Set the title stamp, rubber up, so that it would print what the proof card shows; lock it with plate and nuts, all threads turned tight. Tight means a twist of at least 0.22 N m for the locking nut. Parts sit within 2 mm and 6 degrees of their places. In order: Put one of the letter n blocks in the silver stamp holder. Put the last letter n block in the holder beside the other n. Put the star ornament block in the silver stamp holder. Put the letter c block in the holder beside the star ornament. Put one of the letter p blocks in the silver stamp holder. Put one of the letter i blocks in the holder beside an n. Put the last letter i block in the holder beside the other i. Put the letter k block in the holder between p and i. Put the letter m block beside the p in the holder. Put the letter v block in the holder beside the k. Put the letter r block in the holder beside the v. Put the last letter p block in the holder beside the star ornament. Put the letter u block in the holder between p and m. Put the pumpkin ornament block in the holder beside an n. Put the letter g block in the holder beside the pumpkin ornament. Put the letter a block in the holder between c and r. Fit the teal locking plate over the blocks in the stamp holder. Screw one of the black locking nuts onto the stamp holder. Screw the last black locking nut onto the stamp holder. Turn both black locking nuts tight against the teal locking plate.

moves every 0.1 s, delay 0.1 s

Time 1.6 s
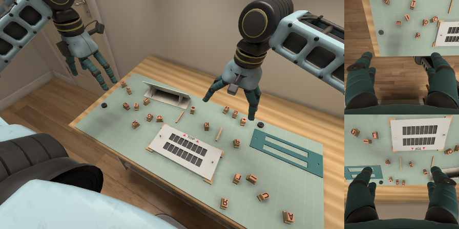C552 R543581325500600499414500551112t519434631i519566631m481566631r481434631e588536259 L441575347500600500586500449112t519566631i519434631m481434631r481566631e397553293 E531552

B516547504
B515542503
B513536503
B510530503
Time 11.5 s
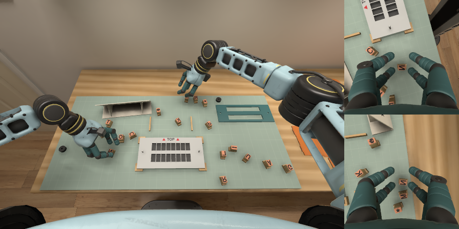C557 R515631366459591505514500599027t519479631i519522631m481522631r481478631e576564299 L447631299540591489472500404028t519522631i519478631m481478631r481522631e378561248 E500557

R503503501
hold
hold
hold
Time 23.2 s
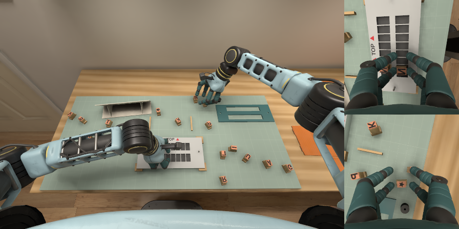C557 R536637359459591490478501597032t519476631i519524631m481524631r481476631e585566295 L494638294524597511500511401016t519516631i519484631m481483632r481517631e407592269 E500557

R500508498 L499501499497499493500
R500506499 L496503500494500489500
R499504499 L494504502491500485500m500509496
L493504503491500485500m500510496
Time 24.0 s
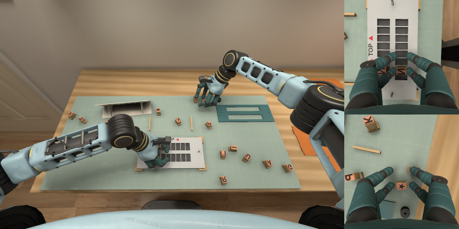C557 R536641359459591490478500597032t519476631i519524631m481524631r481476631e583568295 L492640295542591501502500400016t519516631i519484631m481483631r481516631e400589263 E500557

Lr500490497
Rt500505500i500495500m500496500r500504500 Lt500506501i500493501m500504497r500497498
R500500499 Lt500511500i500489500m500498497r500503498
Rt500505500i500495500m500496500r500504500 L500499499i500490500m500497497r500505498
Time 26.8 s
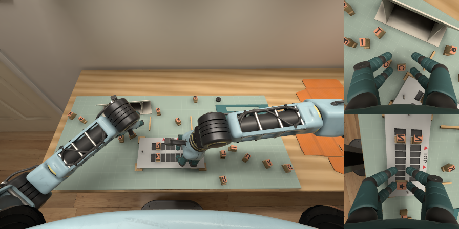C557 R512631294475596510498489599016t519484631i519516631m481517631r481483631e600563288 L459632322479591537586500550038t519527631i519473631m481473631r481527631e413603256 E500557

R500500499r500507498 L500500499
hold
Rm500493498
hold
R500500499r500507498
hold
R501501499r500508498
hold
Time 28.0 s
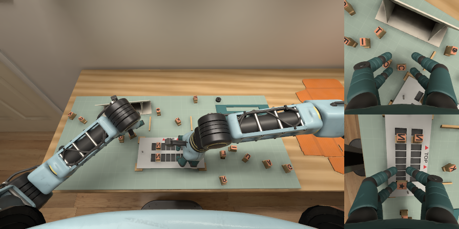C557 R512631294475596510498489599016t519484631i519516631m481517631r481483631e601563288 L459632322478591536586500551038t519527631i519473631m481473631r481527631e413603256 E500557

R500506500r500508497 L500502500t500498499i500503499m500504499r500497499
R500513500m500491497 L500504500t500492498i500512497m500513497r500488497e505504495
R501516500 L500508500t500497499i500505499m500505499r500495499e507506492
R501515500 L500511500501499500500t500491498i500513497m500513496r500487497e508507490
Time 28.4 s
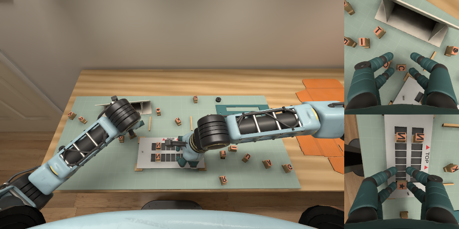C557 R512634294475596510498489599016t519484631i519516631m481517632r481483631e600564288 L459633322479591536586500551028t519523630i519479630m481479630r481521630e414603255 E500557

R501511500m500490497r500509497 L500512499t500502502i500496502m500495502r500504502e508507490
R500508499 L500512499m500495502e508507491
R499504498 L501511499t500505502e508506491
R498502497 L500510499e508506492
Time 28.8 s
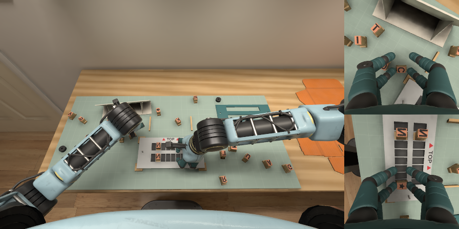C557 R512638295475596510498489599016t519484631i519516631m481517631r481483631e600566287 L459637322478590537586500552028t519523631i519478631m481479631r481521631e416606252 E500557

R499501498498500504500e504498498 L500510499m500498500e508505492
R502502499495500508500m500490497 L500508499e508505492
R505503502492500513500m500489496 L500506499500500500500e508504493
R507504503491500516500 L500503499e508504494
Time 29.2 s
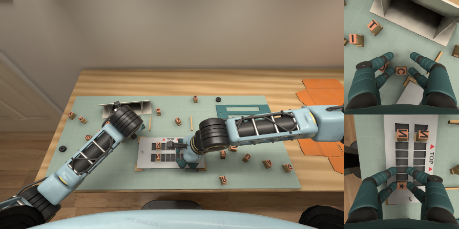C557 R512638294472596508498491600016t519484631i519516631m481517632r481483631e601566287 L459640322478590537586500552032t519524631i519476631m481476631r481523631e419607249 E500557

R506503503493500513500
Rr500510497
R501500500m500489496 L500500499
hold
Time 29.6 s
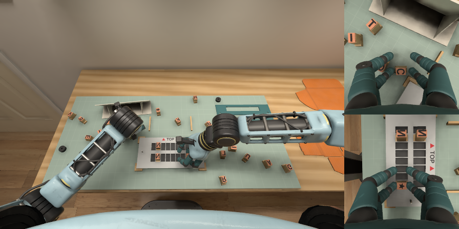C557 R513639295458591500499500600016t519484631i519516631m481517631r481483631e607565282 L459641322478590536586500552032t519524631i519476631m481476631r481524631e420609247 E500557

hold
Rm500489496
Rt500490500i500510500m500500497r500500497 Lt500494500i500505500m500505500r500495500
R500499499m500501497r500498497 L500500499e504502497
R500498499m500503498r500497498 Lt500494500i500506500m500505500r500495500e507503495
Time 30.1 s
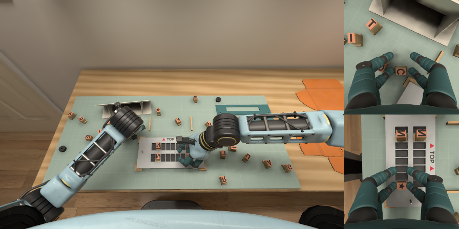C557 R514639295458591499499500600019t519482631i519517631m481517631r481483631e608565281 L459641322478590537586500552030t519523631i519477631m481476631r481523631e420609247 E500557

Rm500504499r500496499 Lt500496500i500505500m500505500r500495500
R500496499m500506501r500495501 Lt500495498i500507498m500507498r500492498e509504494
R500494499m500506502r500494502 L500500499t500498500i500502500m500503500r500498500
R500488499m500505502 L500498499e511505494
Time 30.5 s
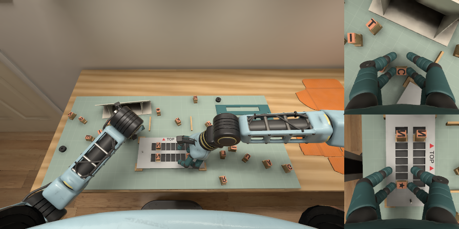C557 R514639295458591499499500600035t519474631i519526631m481521629r481479629e608565281 L459641322478590537586500552016t519516631i519484631m481482631r481517631e422610246 E500557

R499481499 L500493499r500499500e511504496
R501478501 L500487499m500503500e513504496
R503481504500499500500 L500479499m500504499r500497499e516504498
R507487510500497500500 L503473498500504500500e514503500
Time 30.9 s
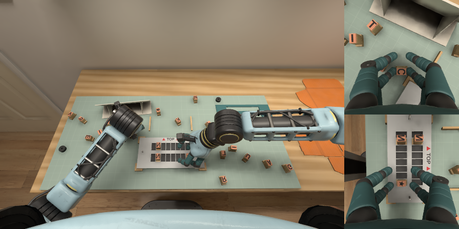C557 R514634295458591500499500600035t519474631i519526631m481525631r481474631e609562281 L459639322478591536586500552015t519516631i519484631m481482632r481518632e426611244 E500557

R512493516500494500500 L510470495501510501500m500504499
R516497523500492500500 L520474491502522502500m500504499
R520499528500490500500 L533484485503536503500r500496499
R521500530500489500500 L545493479504549504500m500505499e478495497
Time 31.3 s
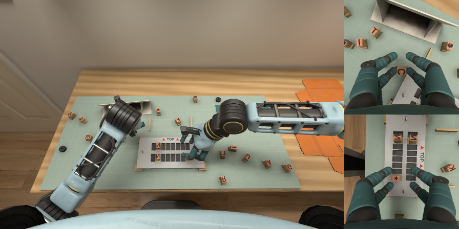C557 R517631300458591497493500600036t519474631i519526631m481526631r481474631e610560280 L462631321482590539591500542015t519516631i519484631m481483632r481518632e429612244 E500557

R522499532500489500500 L554498473505559504500e472493498
R523499532500489500500 L560499469506566503500r500495499e469490502
R523499532500488499500 L562500467506569501500e470488506
R523500532501488499500 L562500465506571500500m500505498r500494498e473487512
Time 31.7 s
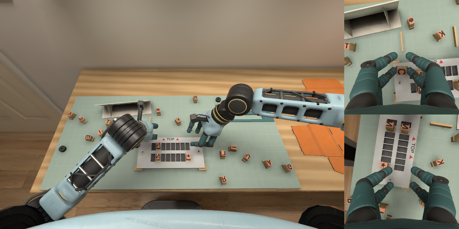C557 R524631311458590491481500598036t519474631i519526631m481526631r481474631e611558280 L479628314505587549598505482015t519516631i519484631m481483632r481518632e421610244 E500557

R523500532501488500500 L561500464506571498500e478487519
R522500531501489500500 L557500465506568496500e485487525
R521499529500490500500 L552500468505563495500m500506498r500494498
R517500524500492500500 L542501473504554495500
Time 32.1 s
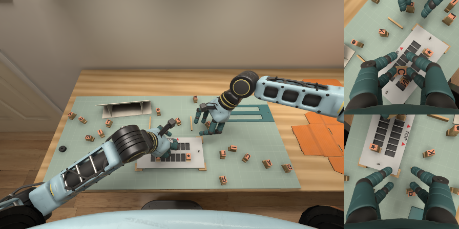C557 R532631322460591486467500594036t519474631i519526631m481526631r481474631e610558282 L501628303540584536556509417015t519516631i519484631m481483631r481517631e414606249 E500557

R513503518500494499500 L532505479502541496500r500494498
R508505511501496499500 L520506486501527497500
L510505492500515498500m500507498r500493498
L504502496
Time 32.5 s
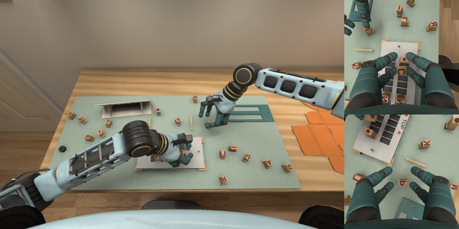C557 R537632328461591483460500592036t519474631i519526631m481526631r481474631e607558283 L513630295557581514508511401015t519516631i519484631m481483631r481517631e414603256 E500557

hold
R500499499500500500500
hold
Lm500508497r500492497
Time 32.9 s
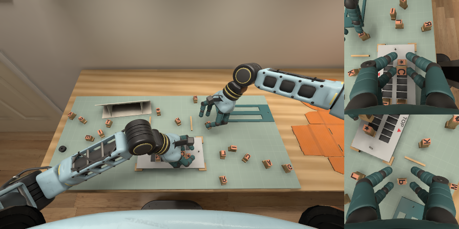C557 R538632329462591483459500591036t519474631i519526631m481526631r481474631e607559284 L514630294558581510502511401015t519516631i519484631m481483631r481517631e415603257 E500557

R499500499t500501500i500499500m500499500r500501500 L500501499
R499502499t500505499i500494499m500494499r500506499 L500506500
R499504499t500501500i500499500m500499500r500501500 L501512501500500499500m500508497
R499508500500499500500t500504499i500494499m500495499r500506499 L501515502
R499511500t500499500i500501500m500501500r500499500 L501515501m500509497r500492497
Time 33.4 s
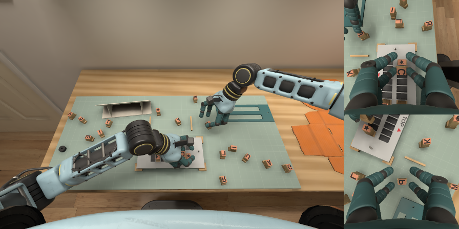C557 R538633329462591483459500591030t519477631i519523631m481523631r481477631e607559284 L515632294558581510502511401015t519516631i519484631m481483631r481517631e415603257 E500557

R499512499 L500511500
R499512499500499500500m500502501 L499508499r500491497
R499511499 L498504498
R499510499 L497502497500499501500
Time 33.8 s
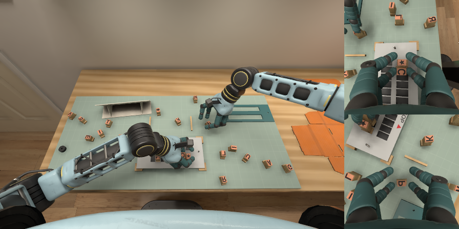C557 R537637329462591482458500591031t519476631i519523631m481523631r481477631e606561284 L515636295559580510502511401015t519516631i519484631m481483631r481517631e415604256 E500557

R499509499 L499502498498499504500
R500508499 L501504499495500509500
R500506499 L505506502492500513500m500510497r500490497
L507507504490500516500
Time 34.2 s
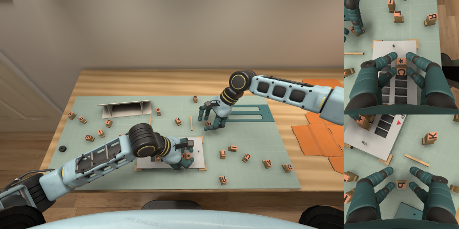C557 R537640329462591482457500591031t519476631i519524631m481524631r481477631e605562285 L515637294556583509502509400015t519516631i519484631m481483631r481517631e416604257 E500557

L506505503493500513500
R499500499 L503502501
hold
hold
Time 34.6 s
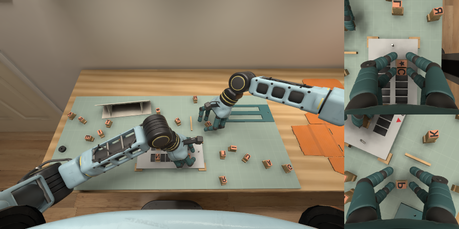C557 R537641329462591482458500591031t519476631i519524631m481524631r481477631e604563285 L516640295544590501501501400015t519516631i519484631m481483631r481517631e424604263 E500557

hold
Lm500511497
Lr500489497
hold
Lm500511496
R499499499
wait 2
Rt500504500i500496500m500494499r500504500 Lt500511500i500489500m500499497r500500498
R499500499m500494499 L499499499t500512500m500497497r500503498
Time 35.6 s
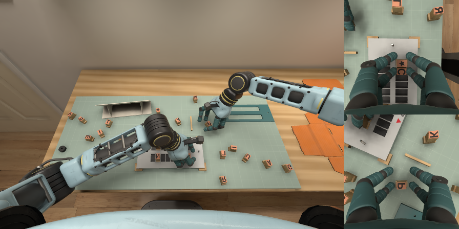C557 R537641329462591482458500591031t519476631i519524631m481524631r481477631e604563285 L516640295542591501501500400015t519516631i519484631m481483631r481517632e425604263 E500557

Rt500504501m500495500 Li500490500m500495498r500505498
Rt500504500i500496500m500496500r500504500 L499497499m500494499r500506499
Rt500504500i500496500r500504500 L500495499m500493501r500507500
R500499499i500498500r500502500 L500491499m500494502r500506501
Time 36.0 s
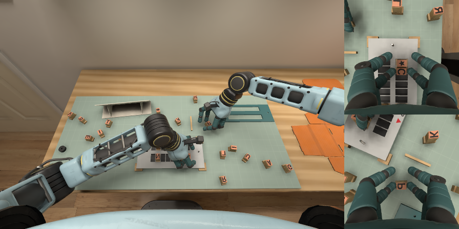C557 R537641329462591482458500591024t519480631i519520631m481519631r481480631e604563285 L516639295542591501501500400037t519527631i519474631m481480629r481520630e425604263 E500557

R500495499t500507498i500490497m500489497r500510497 L500484499
R500490499t500511495i500483493m500481492r500518493 L498478500m500497501
R499482499t500510495i500484493m500481492r500518492 L493479501500499500500
R499476498500499500500t500495502i500505502m500500501r500501500e504488500 L486483504500497500500
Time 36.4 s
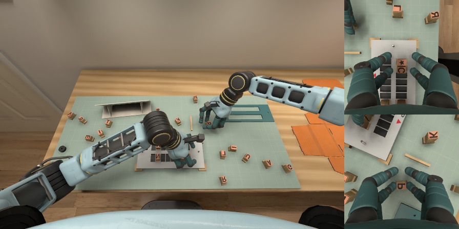C557 R537640329462591482458500591006t519488629i519511628m481516631r481483631e604562285 L516635295542591501501500400039t519528631i519473631m481473631r481526631e425604264 E500557

R497471496501493500500t500492504i500511505m500500501r500501501e502485503 L474490507500495500500
R493471493501485499500r500502501 L462495511500493500500
R487479488502472499500 L450499515500491500500
R482489483503460499500i500502501m500498499 L443500517500490500500
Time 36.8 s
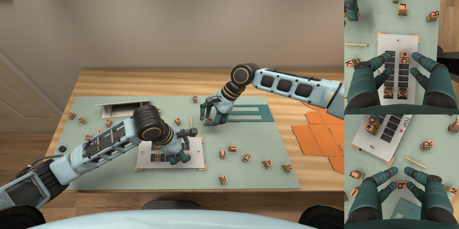C557 R536631328463591480452499588013t519485631i519514630m481518632r481482632e605558285 L509631298542591503506500400039t519528631i519473631m481472631r481527631e420602264 E500557

R479496480504449499500r500504499 L439500518500489500500
R476499478504441499500m500497499 L438500518500489500500
R476499477505437500500m500497499e464499523 L438500519500488500500e457475480
R476499477505436501500m500496499r500504499e463497521 L439500519500488500500
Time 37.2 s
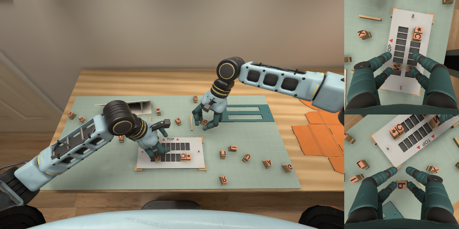C557 R532629323475592470419497558016t519484631i519516631m481518632r481482632e598558291 L492631303542590507517500401039t519528631i519473631m481472631r481527631e405598257 E500557

R477500478505435502500e463496519 L439500519500488501500
R477500480504435503500m500496498r500505498e464497516 L439500518500488501500
R477500481503435504500m500495498e465498514 L438500519500488501500
R476499483503435504500e466497512 L438499519500488500500
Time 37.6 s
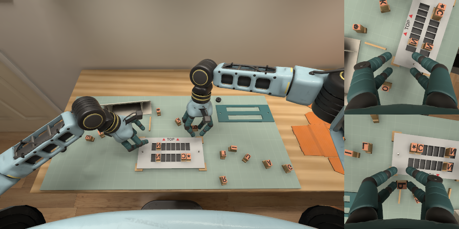C557 R524629315502594466402494479016t519484631i519516631m481518632r481483632e587557297 L469631310541590513532500405039t519528631i519473631m481472631r481527631e392588250 E500557

R476500484502435505500e467497510 L439499519500489500500
R475500485501436505500m500494498r500505498e468498508 L440499518501489501500
R476500487500440505500e472497506 L444499517501489501500
R478501489500446505500e474497505 L449500515500490501500
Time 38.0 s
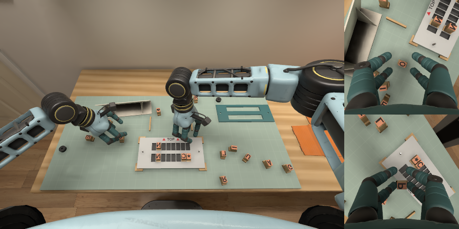C557 R516629310519595477444491418016t519484631i519516631m481518631r481483631e576556301 L449631317539590518544499410039t519528631i519473631m481472631r481527631e384578244 E500557

R483504492499457504500m500494498 L460502512500492501500
R487507494499469503500m500493498r500506498 L472504508500495500500
R493506496500482501500 L484504505501497500500
R497503497500491501500
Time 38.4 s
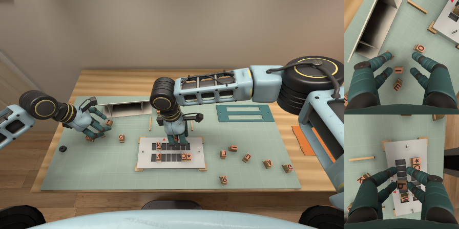C557 R510630308524596488495489401016t519484631i519516631m481517631r481483631e569556302 L434632322537590522552499415039t519528631i519473631m481472631r481527631e381571241 E500557

L498500499500499501500
Rm500493498 L500499499
Rm500492498r500507498 L501499499
hold
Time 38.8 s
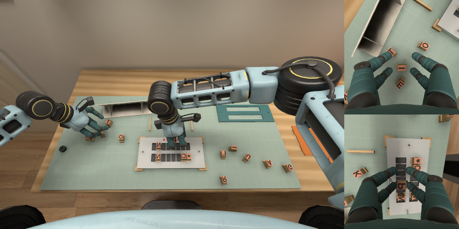C557 R508631307525596490503489401016t519484631i519516631m481517631r481483631e568556302 L432632322536590523554500416039t519528631i519473631m481472631r481527631e380571241 E500557

hold
hold
R502500499m500492498r500508498 L502499498
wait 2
R502500499
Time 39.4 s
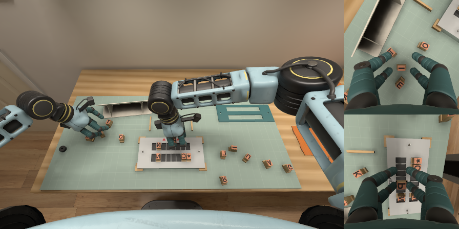C557 R509631307524596490503489401016t519484631i519516631m481517631r481483631e568556302 L432632322536591523554500416039t519528631i519473631m481472631r481527631e380571241 E500557

Rm500491497 L501499499
Rr500509497
hold
R501503499 L501500499t500497499i500504499m500503500r500498500
R500510498 L501502499t500491498i500513497m500512498r500489498
R500515497 L501505499t500497499i500505499m500504499r500497499
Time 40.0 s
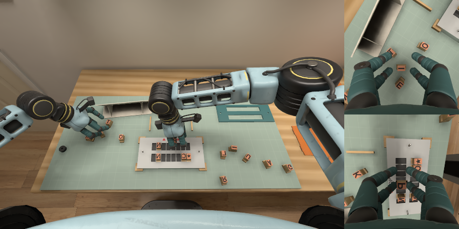C557 R509632307524596490502489401016t519484631i519516631m481517632r481483632e568556302 L432632322536591523554500416036t519526631i519474631m481474631r481526631e380571241 E500557

R499516497r500510497 L501509499t500491498i500513497m500513497r500487497
R500513497r500510496 L501511499500499500500t500502501i500496501m500497501r500503501
R501509498m500490496 L502511498
R502505500 L502510498
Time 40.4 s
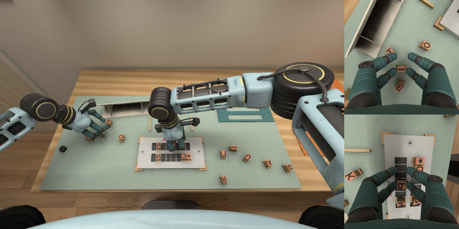C557 R508637307525596490502489401016t519484631i519516631m481517632r481483631e567559302 L432636322536591523554499416023t519521630i519482630m481481630r481519630e381573241 E500557

R503503501 L501510499
R503502501502501498500r500510496 L501509499
R501502500504501494500 L501508499
R497502497507500489500r500511496 L501506499
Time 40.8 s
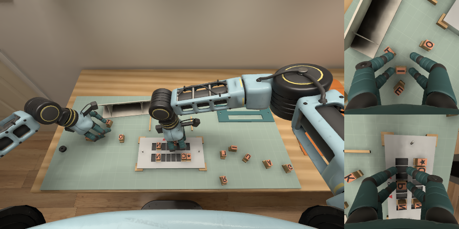C557 R509638307526596491502490401016t519484631i519516631m481517631r481483631e567560301 L432639322536591523555500416031t519524631i519477631m481477631r481523631e382574241 E500557

R494504495509500484500 L500504499
R494504495509500485500m500489496
R496502496506500490500
L501500499
